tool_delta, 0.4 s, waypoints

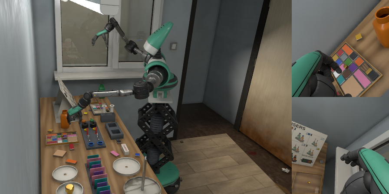R -351 411 2181, 0 100 0, -100 0 0, 96, tips 15 -12 123, 21 106 124, 4 106 125, -13 107 122, -28 104 102. L -397 806 1512, 6 100 2, 99 -6 12, 31, tips 15 -15 124, 15 -78 125, 7 -44 74, -10 -40 66, -22 -39 59. Base. Camera 933, 3 36 93, 100 -9 0

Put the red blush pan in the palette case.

R500500500t500500500 L400502496506500476499t500499500i500500500m500500500r500500500l500500500 B500500500
